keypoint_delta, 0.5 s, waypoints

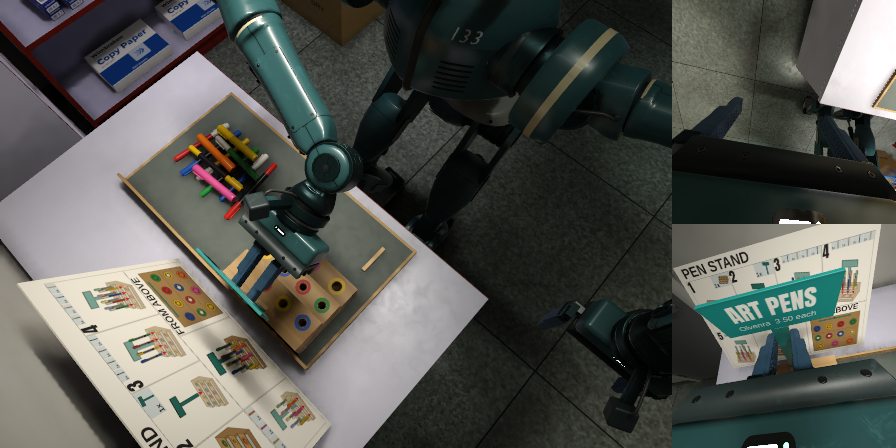R -136 596 128, -60 51 -61, -72 0 70, 19. L 329 636 44, 0 100 0, -72 0 69, 110. Base. Camera 824, -2 94 35, 100 2 0

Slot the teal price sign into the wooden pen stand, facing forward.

R499505500487499512514499486 L500500500 B500500500
